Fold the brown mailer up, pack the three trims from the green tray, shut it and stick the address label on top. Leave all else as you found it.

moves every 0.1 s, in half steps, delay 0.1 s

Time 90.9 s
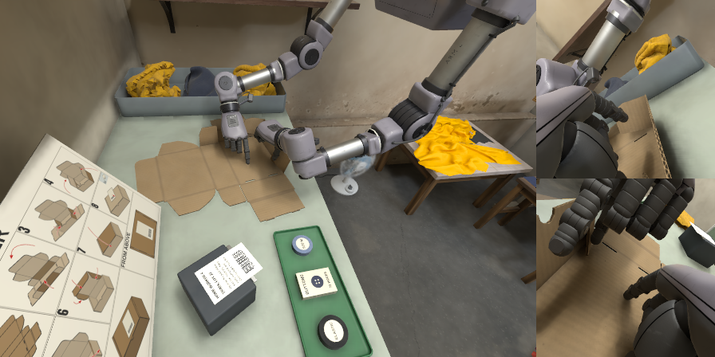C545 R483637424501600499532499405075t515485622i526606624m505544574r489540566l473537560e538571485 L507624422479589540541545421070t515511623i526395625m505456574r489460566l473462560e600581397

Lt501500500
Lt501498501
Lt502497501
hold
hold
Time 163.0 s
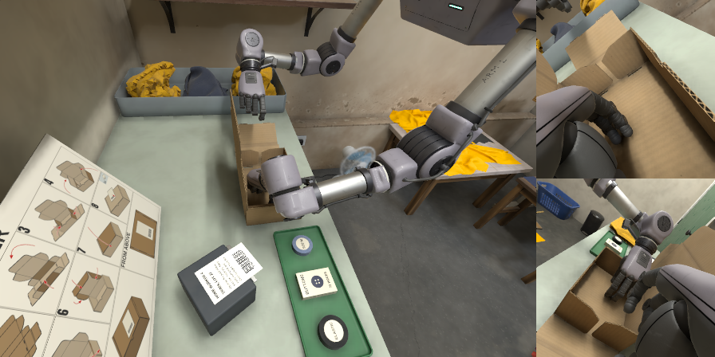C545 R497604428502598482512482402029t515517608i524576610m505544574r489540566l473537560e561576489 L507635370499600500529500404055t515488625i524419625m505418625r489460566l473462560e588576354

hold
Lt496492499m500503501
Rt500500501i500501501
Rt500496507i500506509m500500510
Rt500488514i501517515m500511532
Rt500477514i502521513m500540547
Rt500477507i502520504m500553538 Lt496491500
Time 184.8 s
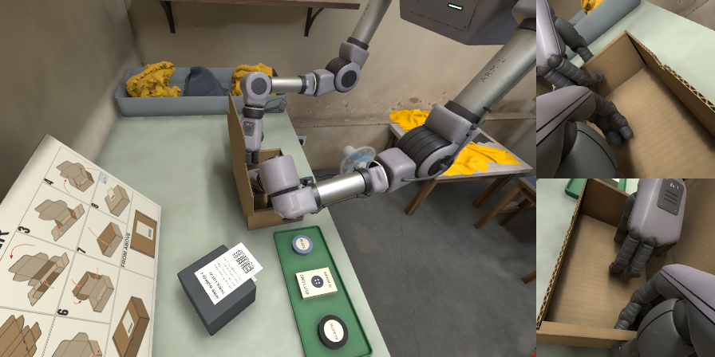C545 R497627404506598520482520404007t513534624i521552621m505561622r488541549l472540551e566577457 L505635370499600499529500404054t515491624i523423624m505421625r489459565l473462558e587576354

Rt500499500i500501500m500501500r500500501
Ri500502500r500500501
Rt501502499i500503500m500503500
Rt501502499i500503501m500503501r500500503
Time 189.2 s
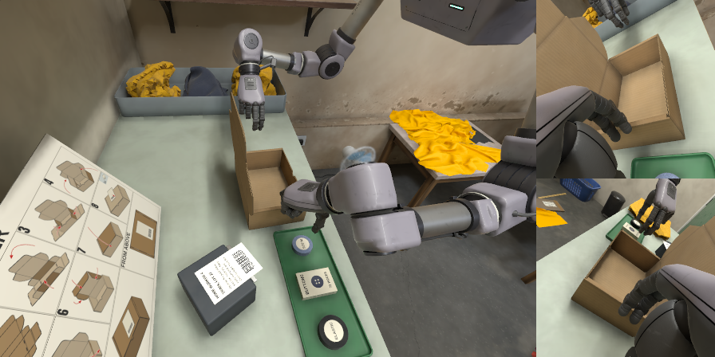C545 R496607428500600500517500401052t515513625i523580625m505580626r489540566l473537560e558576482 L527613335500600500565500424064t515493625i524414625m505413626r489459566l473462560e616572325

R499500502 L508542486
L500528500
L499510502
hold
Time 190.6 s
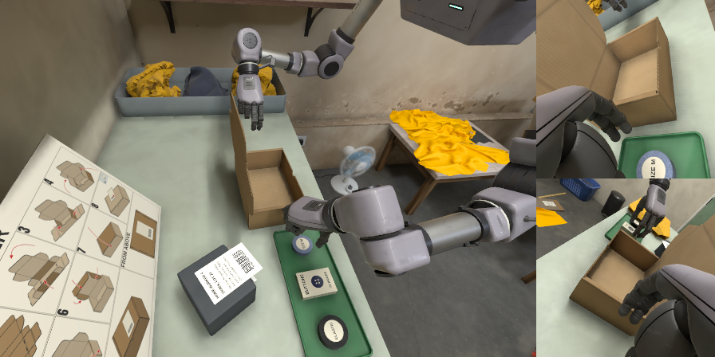C545 R495607427500600500517500401052t515513625i523580625m505580626r489540566l473537560e557576482 L528620332500600500568500427064t515493625i524414625m505413626r489459566l473462560e620571324

L507554504i500505500m500505500
L505556503t500496500i500505500m500505500
L502550501t500496500i500505500m500505500
L500536500t500496500i500505500m500505500
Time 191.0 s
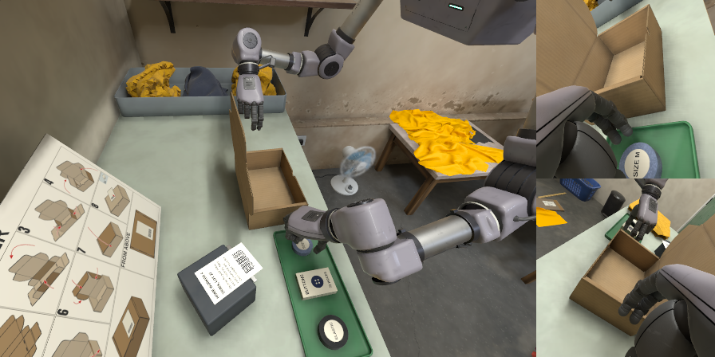C545 R495607427500600500517500401052t515513625i523580625m505580626r489540566l473537560e557576482 L529631333500600500568500427056t515489625i524419625m505418626r489459566l473462560e620574328

L500520500t500496500i500505500m500505500
Lt500496500i500505500m500506500
Li500505500m500505500
Lt499500500i500501500m500501500
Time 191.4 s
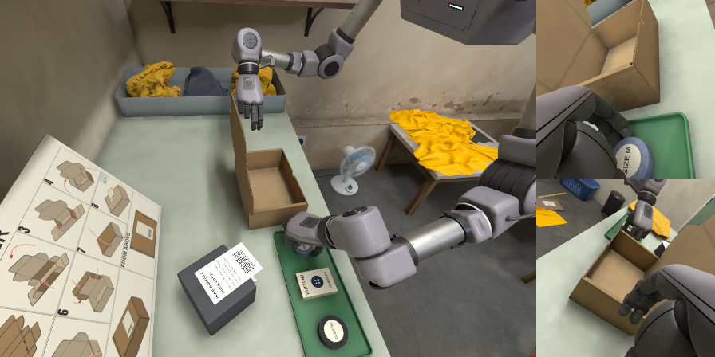C545 R495607427500600500517500401052t515513625i523580625m505580626r489540566l473537560e557576482 L529635333500600500568500427048t515487625i523425625m505424625r489459566l473462560e619574329

Lt500494499i500502499m500502499r500500499l500500499
Lt500488498i500504499m500504498r500500497l500500497
Lt501484498i500507499m500506498
L503502499r500500497l500500498
L500490500t501485498i499508499m500507499r500500497l500500498
L500476500m500508499l500500498
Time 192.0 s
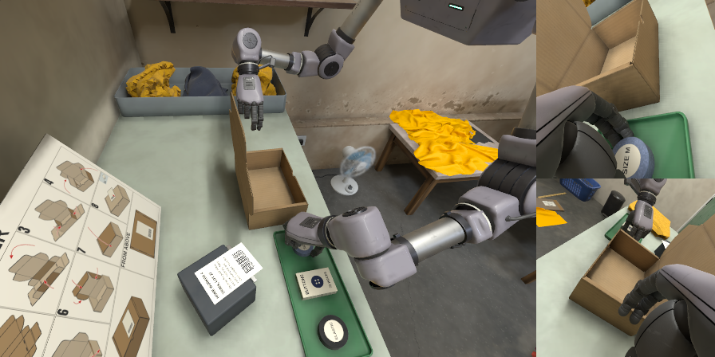C545 R495607427500600500517500401052t515513625i523580625m505580626r489540566l473537560e557576482 L529635333500600500568500427045t515485624i523425625m505425625r489459563l473462557e619574329

L500460500r500500497l500500498
L501454498
L501462498r500499497l500499498
L500474500
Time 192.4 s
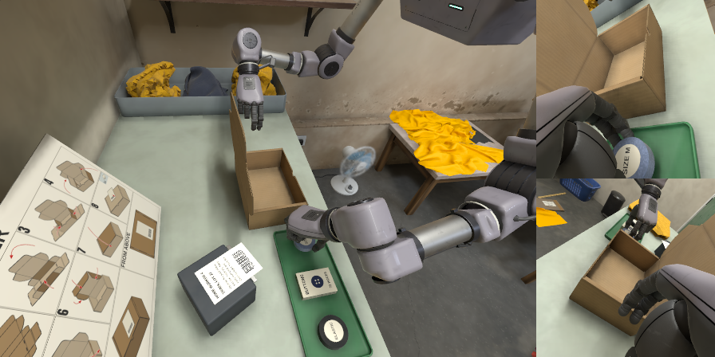C545 R495607427500600500517500401052t515513625i523580625m505580626r489540566l473537560e557576482 L529628333500600500568500427045t515485624i523426625m505425625r489459559l473462554e620573327

L499486502
Lr500499498l500499498
hold
hold
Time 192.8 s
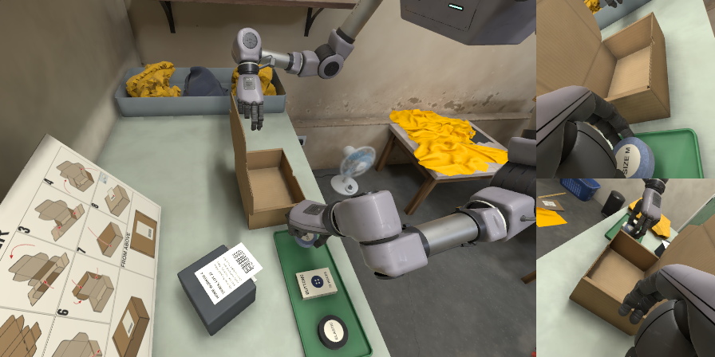C545 R495607427500600500517500401052t515513625i523580625m505580626r489540566l473537560e557576482 L529624333500600500568500427045t515485624i523426625m505425625r488458557l473461553e621572325

L500478500
L501454503
L496438518500506500500
L488440542500510500500
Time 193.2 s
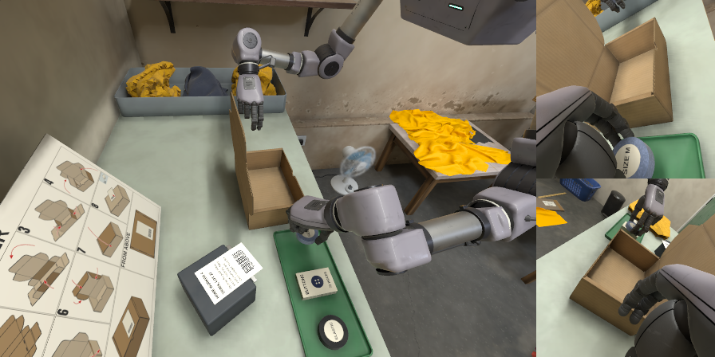C545 R495607428500600500517500401052t515513625i523580625m505580626r489540566l473537560e557576482 L529619333500600500568500427045t515485624i523426625m505425625r488458556l472460551e621571324

L480460572500516500500
L474486592500524500500
L473500603501526498500
L473500605501526498500
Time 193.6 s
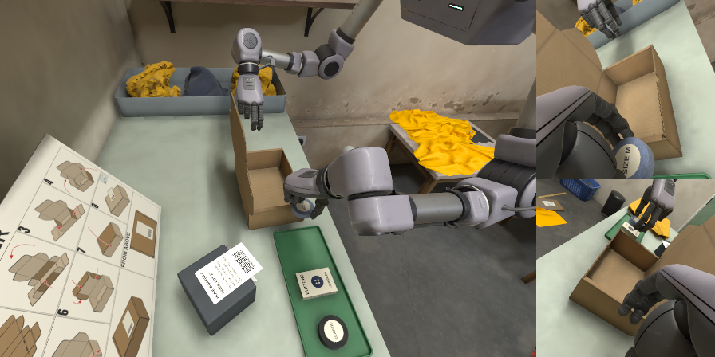C545 R495607427500600500517500401052t515513625i523580625m505580626r489540566l473537560e557576482 L526611347500600500558500419045t515485624i523426625m505425625r488458556l472460551e615575331

L473498603502526501500
L473498603502526501500
L473500603500524500500
L474502601500524500500
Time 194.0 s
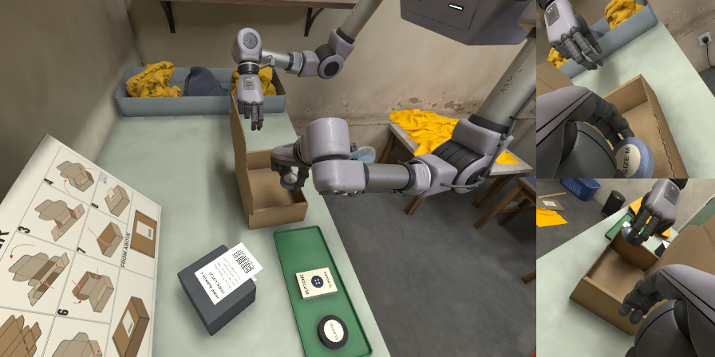C545 R496607427500600500517500401052t515513625i523580625m505580626r489540566l473537560e557576482 L520611369500600500542500409045t515485624i523426625m505425625r488458556l472460551e603580351

L478516590500522500500
L481536573500518500500
L490558543500510500500
L496572514502504501500
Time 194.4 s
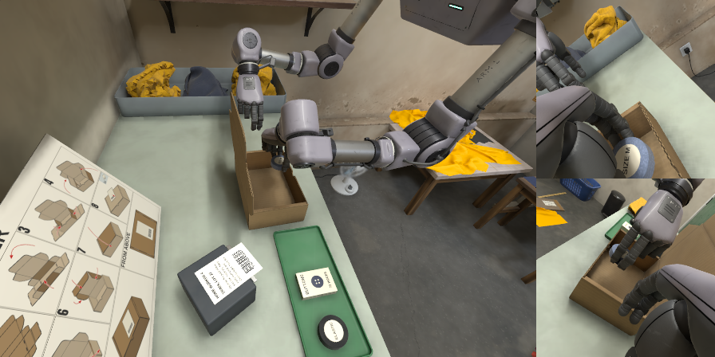C545 R495607427500600500517500401052t515513625i523580625m505580626r489540566l473537560e557576482 L515615389500600500526500403045t515485624i523426625m505425625r488458556l472460551e595579370

L502574501
L501566498
L500552500
L501536498
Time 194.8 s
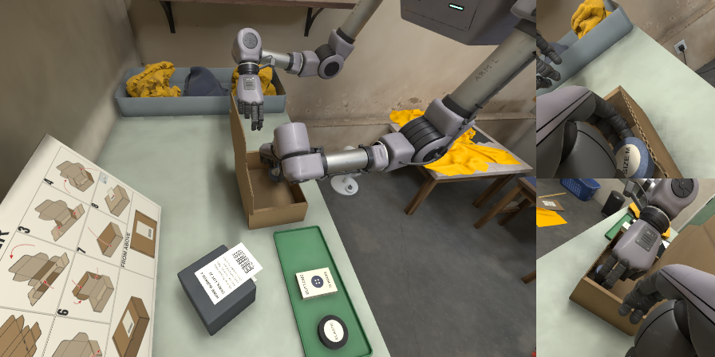C545 R496607427500600500517500401052t515513625i523580625m505580626r489540566l473537560e557576482 L514630391500600500524500403045t515485624i523426625m505425625r488458556l472460551e595579370

L501520498
hold
hold
Lt501489499i500506499m500506498
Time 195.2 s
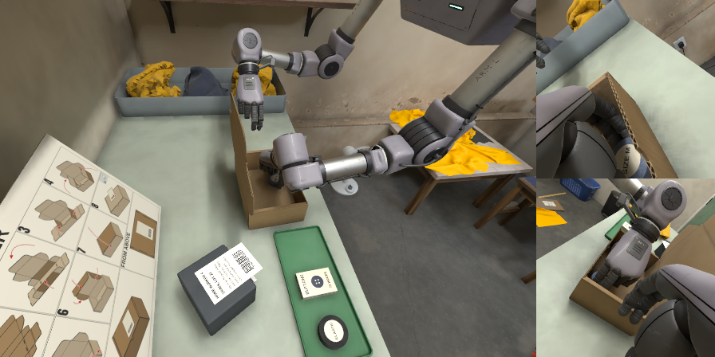C545 R495607427500600500517500401052t515513625i523580625m505580626r489540566l473537560e557576482 L514635391500600500524500403045t515485624i523426625m505425625r488458556l472460551e595579369

Lt500496500i500502500m500502500
Lt500501500i500499500m500499500
hold
Li500499500m500499500
Lt500501500i500499500m500499500
Lt500503500i500497500m500496500
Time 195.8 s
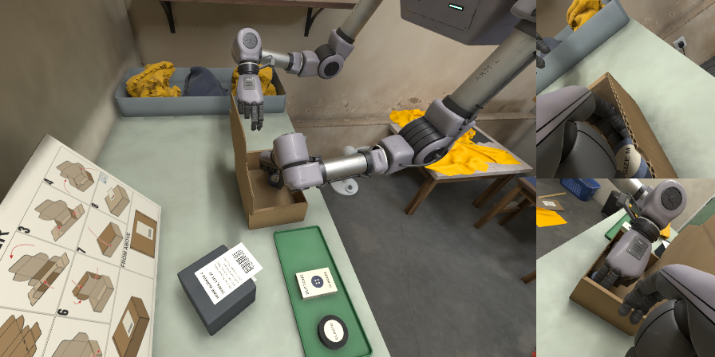C545 R495607427500600500517500401052t515513625i523580625m505580626r489540566l473537560e557576482 L514635391500600500524500403048t515487624i523424625m505424625r488458556l472460551e595579369

Lt500506500i501492500m500490500r500501503l500501502
Lt500507500i501490500m500487500r500502506l500501504
Lt500504500m500488499r500502508l501502505
Lt500501500l500501505
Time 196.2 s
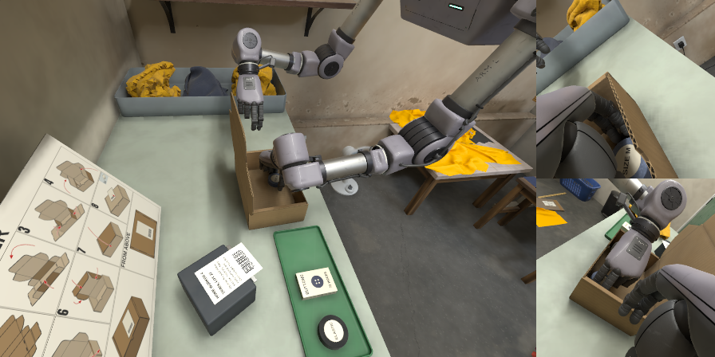C545 R495607427500600500517500401052t515513625i523580625m505580626r489540566l473537560e557576482 L514635391500600500524500403064t515494624i524415625m505413625r489459560l473461554e595579369

Lt500499500r500500504l500501504
Lm500502500
Lt500498500i500501500m500500501r500500502
L500496500t500493500i500503500m500503501r500501500
L500478500t500499500i500499500m500504500r500500501
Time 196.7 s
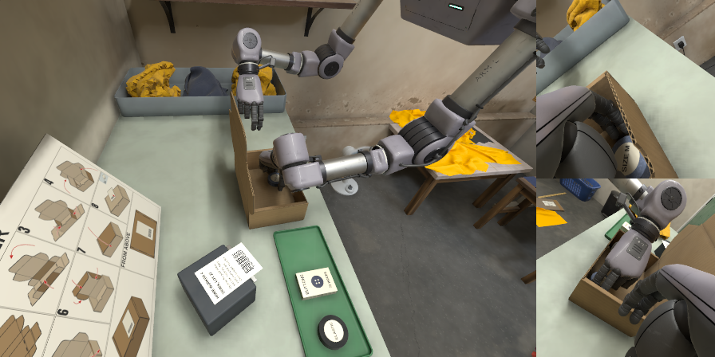C545 R495607427500600500517500401052t515513625i523580625m505580626r489540566l473537560e557576482 L514635391500600500524500403067t515493624i524414625m505410625r489460566l473463559e595579369

L500458500t500502500i500499500m500504500
L498438499
L499424497t500502500
L500418488498498499500
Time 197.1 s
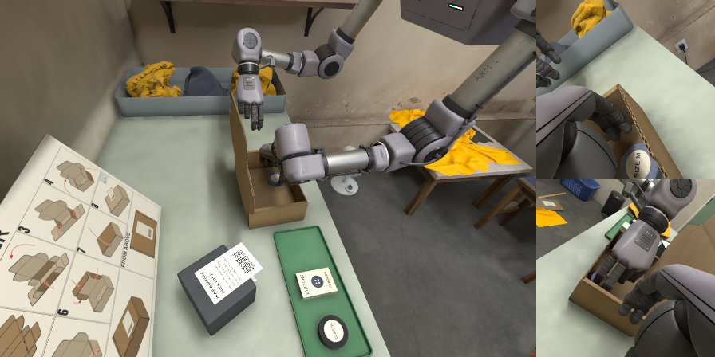C545 R496607427500600500517500401052t515513625i523580625m505580626r489540566l473537560e557576482 L514627391499600500524500403064t515492624i524414625m505413625r489460566l473463559e596579370

L505422473499494497500
L510450441501486498500
L514480412500478500500
L516496397500476500500
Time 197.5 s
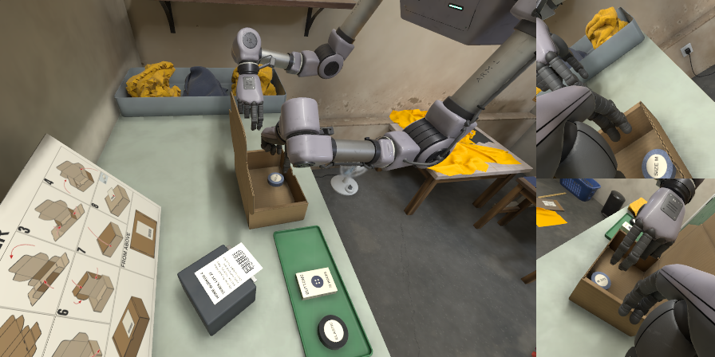C545 R495607428500600500517500401052t515513625i523580625m505580626r489540566l473537560e557576482 L515612385500600500529500404064t515493624i524414625m505413625r489460566l473463559e596580365

L516500397501476498500
L516502397501476498500
L516502397500476500500
L517502395499476502500
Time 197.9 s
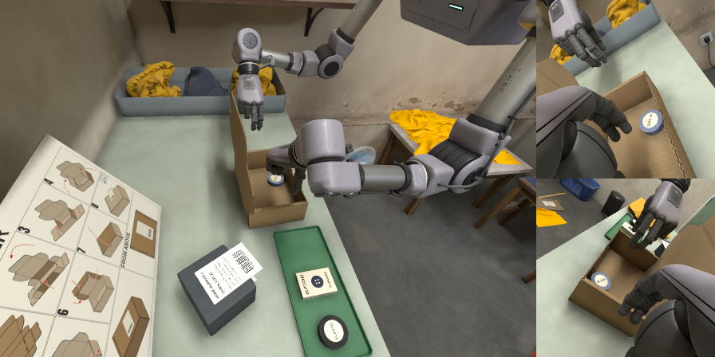C545 R495607427500600500517500401052t515513625i523580625m505580626r489540566l473537560e557576482 L519611363500600501546500411064t515493624i524414625m505414625r489460566l473463559e603579346

L516502397499476502500
L515504399498476499500
L516504400498476499500
L516504400500478500500
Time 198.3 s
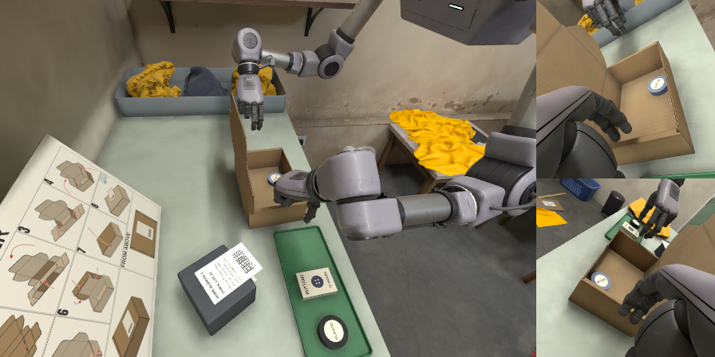C545 R496607427500600500517500401052t515513625i523580625m505580626r489540566l473537560e557576482 L522611341500600500561500421064t515493624i524414625m505414625r489460566l473463559e612573328

L520506402500482500500
L523510409500488500500
L525516417
L527518418497498501500
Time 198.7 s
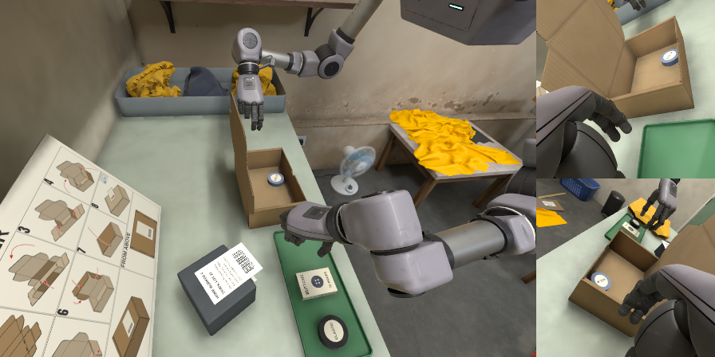C545 R495607427500600500517500401052t515513625i523580625m505580626r489540566l473537560e557576482 L526613320500600501571500430064t515493624i524414625m505414625r489460566l473463559e618566315

L526518420
L527518421
L526518422500500500500
L526518422
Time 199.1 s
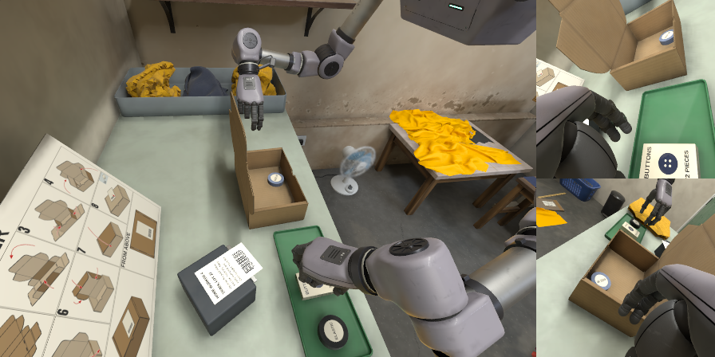C545 R495607427500600500517500401052t515513625i523580625m505580626r489540566l473537560e557576482 L532616302500600500572500431064t515493624i524414625m505414625r489460566l473463559e621560309

L523516427
L519514441
L514510462
L507504481
